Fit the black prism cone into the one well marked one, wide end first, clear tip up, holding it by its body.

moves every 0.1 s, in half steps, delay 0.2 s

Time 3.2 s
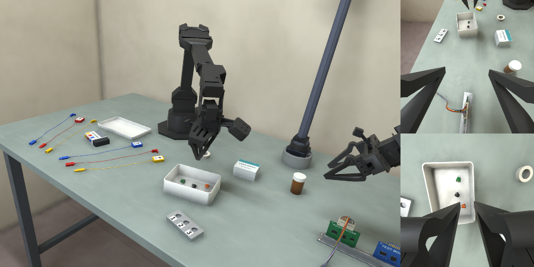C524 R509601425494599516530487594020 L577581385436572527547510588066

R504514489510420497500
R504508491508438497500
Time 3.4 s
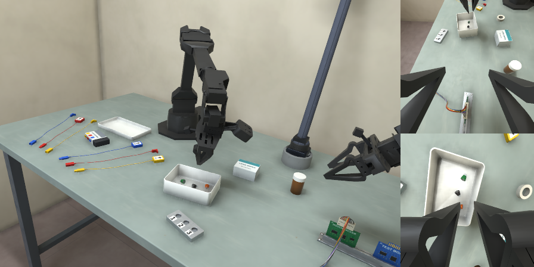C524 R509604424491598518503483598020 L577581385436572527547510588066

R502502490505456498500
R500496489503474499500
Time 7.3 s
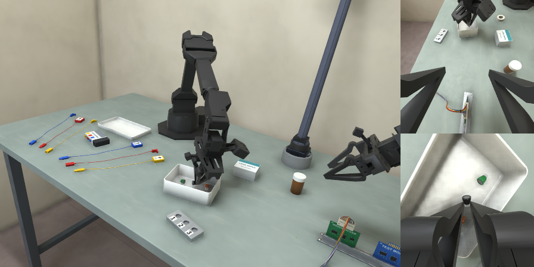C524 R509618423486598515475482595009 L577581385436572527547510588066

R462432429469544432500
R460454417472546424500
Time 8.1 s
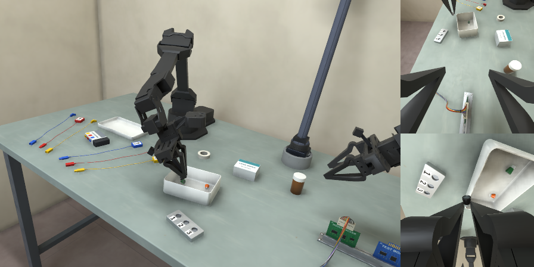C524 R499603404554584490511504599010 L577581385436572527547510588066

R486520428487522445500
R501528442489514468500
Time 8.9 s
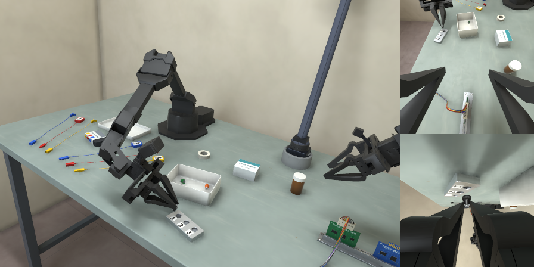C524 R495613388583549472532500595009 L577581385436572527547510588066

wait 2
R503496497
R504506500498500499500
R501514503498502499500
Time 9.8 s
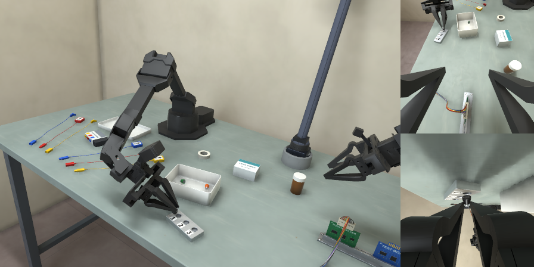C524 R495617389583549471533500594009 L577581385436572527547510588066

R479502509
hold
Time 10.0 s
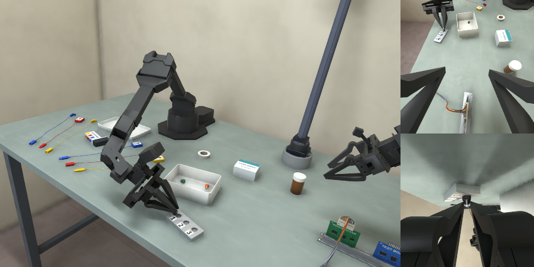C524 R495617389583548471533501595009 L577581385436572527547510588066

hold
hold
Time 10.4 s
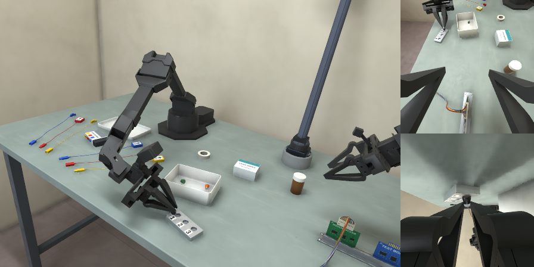C524 R494617389583548472532500595009 L577581385436572527547510588066

R502438490493500508500
R506428485496500522500
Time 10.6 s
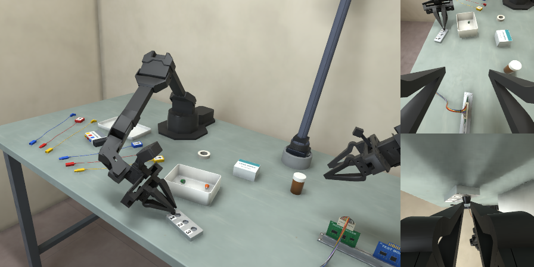C524 R494617389583548471532500595009 L577581385436572527547510588066

R510424480497502535500
R513434477499502540500
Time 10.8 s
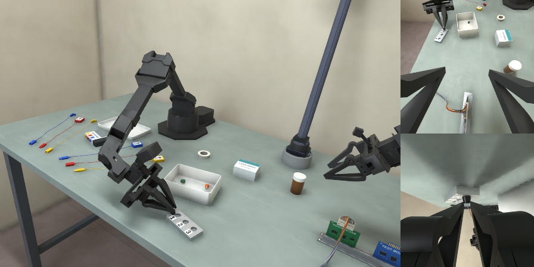C524 R494617390583549472533499594009 L577581385436572527547510588066

R513450479500500539500
R512474486500500528500
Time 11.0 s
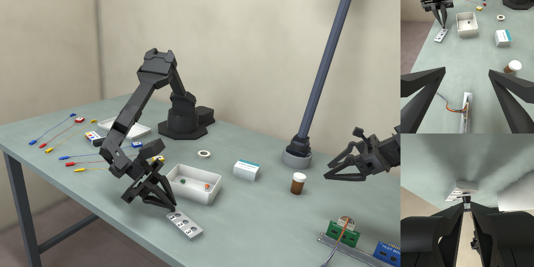C524 R494614389579556473533499594009 L577581385436572527547510588066

R509490488500500517500
R504486489
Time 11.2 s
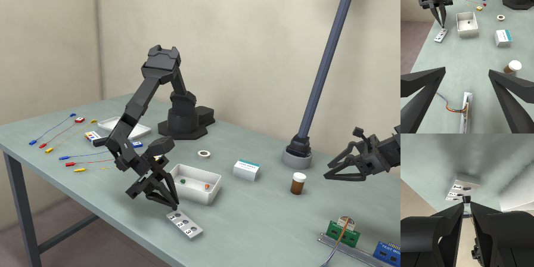C524 R496613389572564475534500594009 L577581385436572527547510588066

R502480490
hold
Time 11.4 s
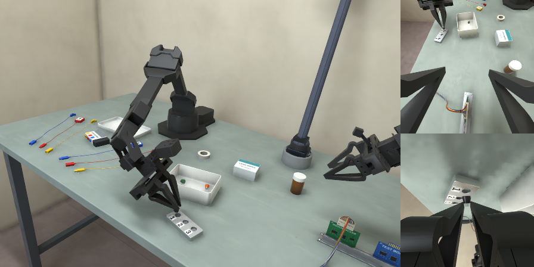C524 R497615389569569476533499594009 L577581385436572527547510588066

hold
hold
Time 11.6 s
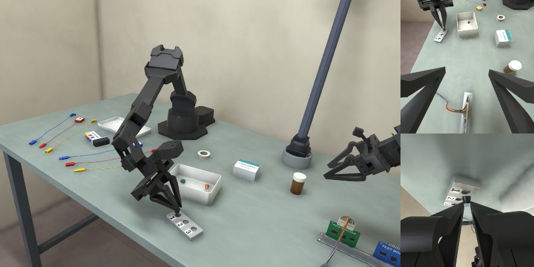C524 R497615388568570476533500594009 L577581385436572526547510588066

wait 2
R501482492496498500500
R503486493
R503488493
R503490493
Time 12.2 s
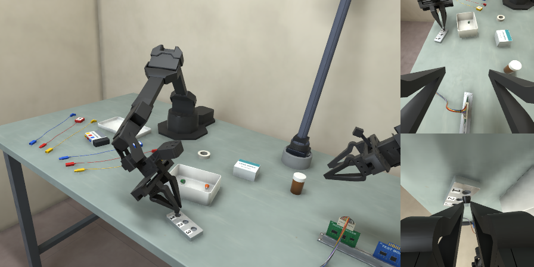C524 R497615388568570476533500594009 L577581385436572526547510588066

R503488493
hold
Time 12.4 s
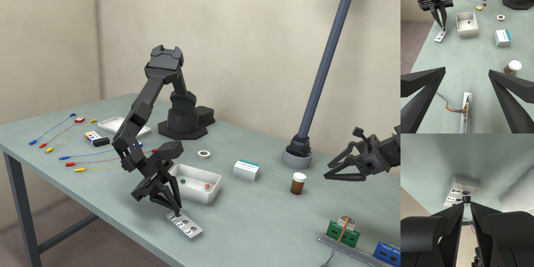C524 R497616388568570477533500594009 L577581385436572526547510588066

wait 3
R497482492
R495482491496502500500
R497486490497502497500
R500494489498504495500
R500496489499504493500
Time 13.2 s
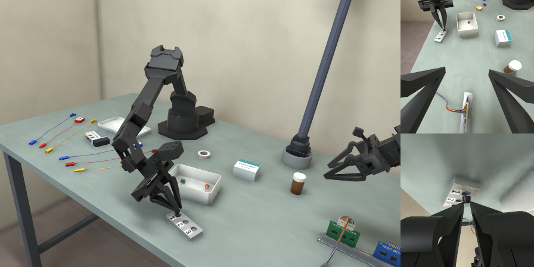C524 R497616388568570477533500594009 L577581385436572526547510588066

R500496489499504493500
R497494490
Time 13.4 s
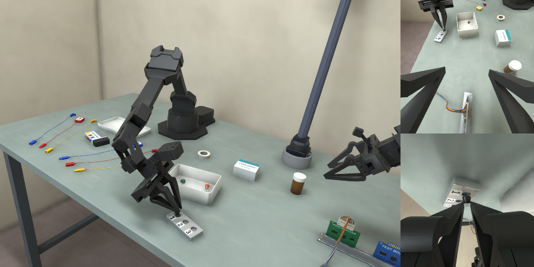C524 R497617388568569477533499594009 L577581385436572526547510588066

R495494491499502497500
hold
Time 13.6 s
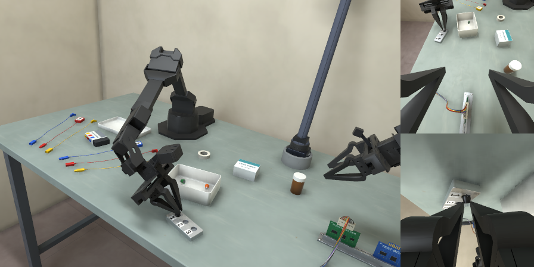C524 R498618388569568477534498594009 L577581385436572526547510588066

hold
hold
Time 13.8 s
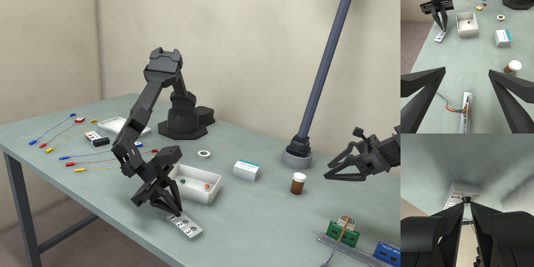C524 R498619388570568477534497594009 L577581385436572526547510588066

hold
hold
R494468493494500500509
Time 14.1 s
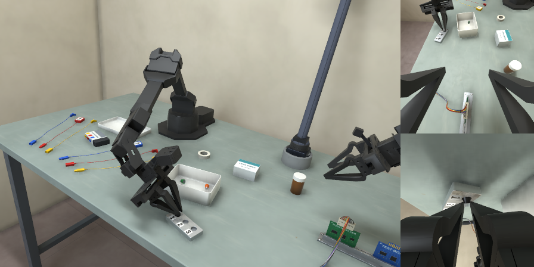C524 R498619388570568477534496594009 L577581385436572526547510588066

R495450491491500501500
R497438492490498503500
R496422490491500507514
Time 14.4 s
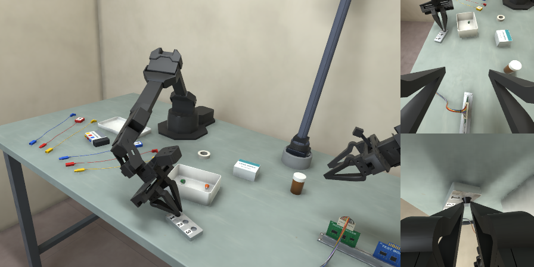C524 R498618388570568477534496594014 L577581385436572526547510588066

R486398492491500512500
R474376496491500516500
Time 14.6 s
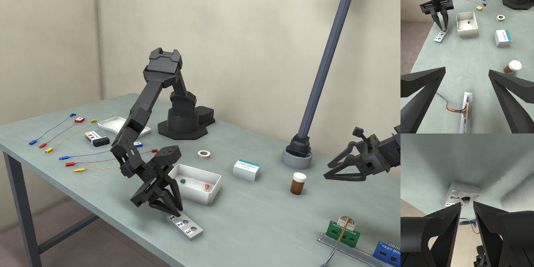C524 R498618389570568478534495594018 L577581385436572526547510588066

R460364503493500519500
R449364510493500519500
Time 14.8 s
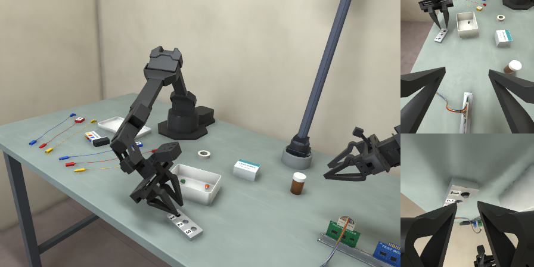C524 R497615389569569478535495594032 L577581385436572526547510588066

R444380510493500517500
R449402508492500514500
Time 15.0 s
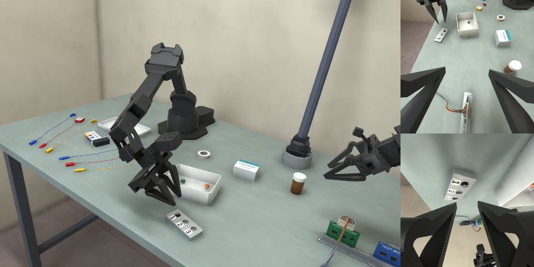C524 R495608389566572479534496594032 L577581385436572526547510588066

R466424504
hold
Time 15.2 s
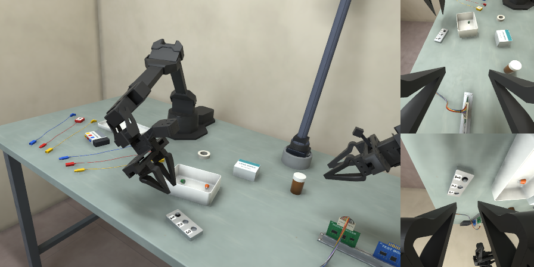C524 R491601391563575480535497594032 L577581385436572526547510588066

hold
hold
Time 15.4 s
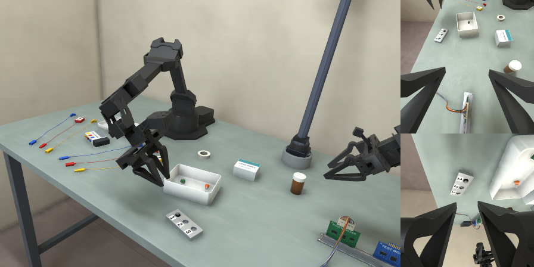C524 R487598392561577480535497594032 L577581385436572526547510588066

hold
hold
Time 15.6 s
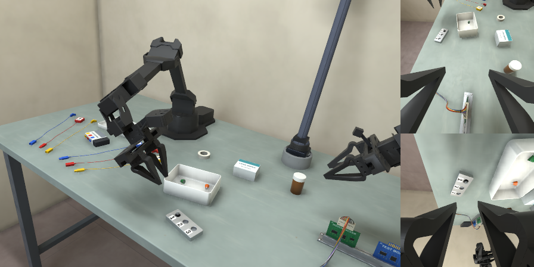C524 R487598392561577480535497594032 L577581385436572526547510588066

hold
hold
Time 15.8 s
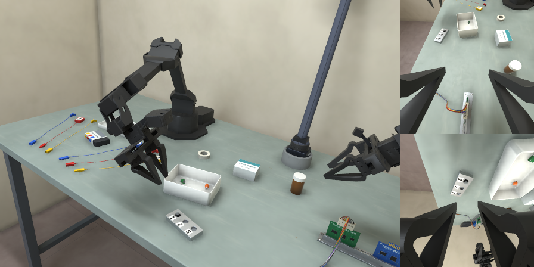C524 R487598392561577480535497594032 L577581385436572526547510588066

hold
hold
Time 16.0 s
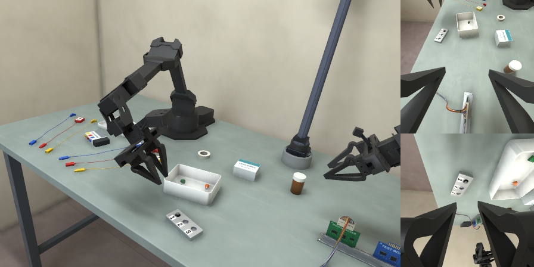C524 R487598392561577480535497594032 L577581385436572526547510588066

hold
hold
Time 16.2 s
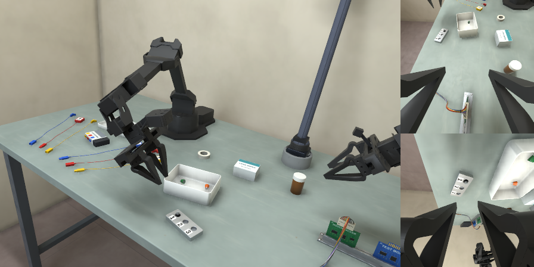C524 R487598392561577480535497594032 L577581385436572526547510588066

done
